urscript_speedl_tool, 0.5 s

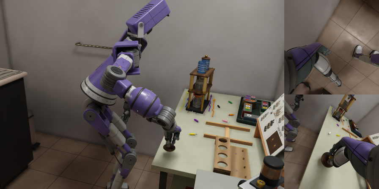R 167 684 1091, 0 100 0, 52 0 85, 8, tips 16 36 124, 23 61 125, 5 57 125, -10 41 57. L -120 1027 1970, -51 59 -62, -28 -80 -53, 96, tips 15 12 123, 21 -106 124, 4 -106 125, -13 -107 122. Base. Camera 1512, 2 37 93, 100 -5 0

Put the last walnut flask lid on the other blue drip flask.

speedl(in_tool([0.021, 0.157, -0.154, 0.00, 0.00, 0.00]), a=5) # right
rq_move(255) # right
set_thumb([0.000, 0.010, -0.003]) # right
set_index([0.001, -0.006, -0.002]) # right
set_middle([0.000, -0.004, -0.001]) # right
set_ring([0.000, 0.002, -0.002]) # right
speedl(in_tool([0.000, 0.000, 0.000, 0.00, 0.00, 0.00]), a=5) # left
rq_move(0) # left
set_thumb([0.000, 0.000, 0.000]) # left
set_index([0.000, 0.000, 0.000]) # left
set_middle([0.000, 0.000, 0.000]) # left
set_ring([0.000, 0.000, 0.000]) # left
set_base([0.000, 0.000, 0.000])
